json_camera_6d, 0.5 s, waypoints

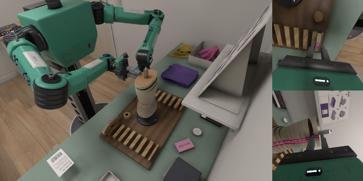R 10 -75 742, 82 36 -45, -6 -72 -69, 21. L 57 -45 1031, 7 73 68, -82 -35 46, 24. Base. Camera 776, -7 -72 -69
{"right": {"position": [0.010, -0.075, 0.742], "rotation": [0.571, -0.592, 0.568, -0.063, -0.722, -0.689], "gripper": 0.021}, "left": {"position": [0.057, -0.045, 1.031], "rotation": [-0.574, 0.586, -0.572, -0.816, -0.352, 0.458], "gripper": 0.024}, "base": [0.000, 0.000, 0.000]}

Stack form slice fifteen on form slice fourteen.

{"right": {"position": [-0.058, -0.058, 0.733], "rotation": [0.573, -0.591, 0.568, 0.172, -0.591, -0.788], "gripper": 0.024}, "left": {"position": [0.056, -0.045, 1.031], "rotation": [-0.574, 0.586, -0.572, -0.816, -0.352, 0.459], "gripper": 0.024}, "base": [0.000, 0.000, 0.000]}
